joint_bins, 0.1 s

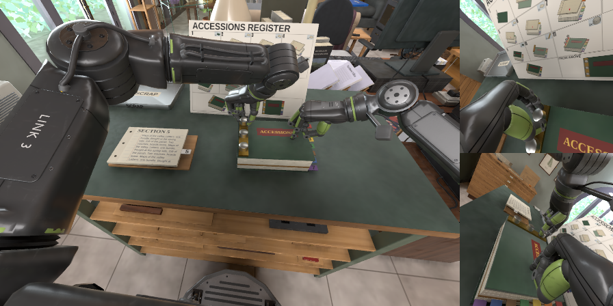R joints 66 51 -57 94 115 -61 -46, 497 -131 69, 7 35 -93, 19 92 36, 0, tips 21 44 80, 17 49 125, 6 44 75, -10 40 66, -20 34 61. L joints 108 5 -104 81 77 -97 116, 539 17 82, 0 -1 -100, -72 -69 1, 16, tips 17 -32 124, 24 -62 126, 6 -63 125, -11 -43 56, -22 -42 51. Torso joints 324. Base. Head 7 49. Camera 98 7 430, 65 8 -75, 12 -99 0

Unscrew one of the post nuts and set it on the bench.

128 128 128 128 128 128 128 0 128 128 128 128 128 128 128 128 128 128 128 128 128 128 128 125 119 129 110 134 115 144 3 128 128 128 128 128 128 128 128 128 128 128 128 128 128 128 128 128 128 128 128 128
